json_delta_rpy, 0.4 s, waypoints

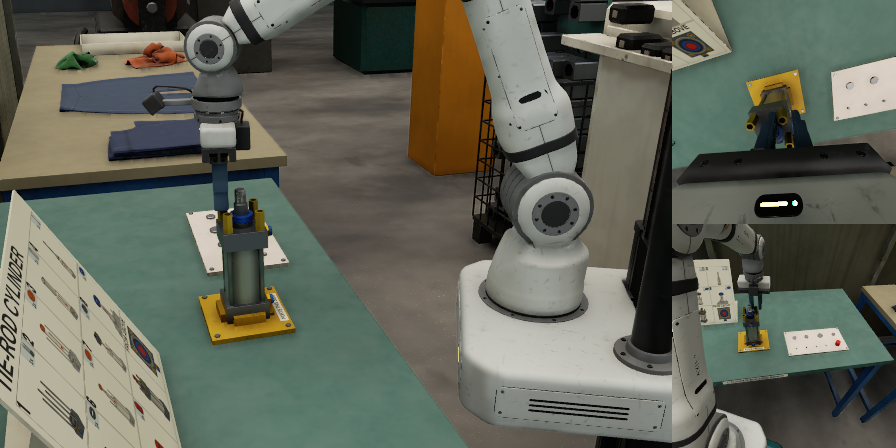R 533 62 187, 0 1 -100, 30 -95 -1, 19. Base. Camera 229 1040 573, 12 -91 -39, -99 -14 1

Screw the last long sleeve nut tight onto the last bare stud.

{"arm": {"position": {"x": -0.1, "y": 0.1, "z": 12.0}, "rotation": {"roll": 0.0, "pitch": 0.0, "yaw": 22.0}}}
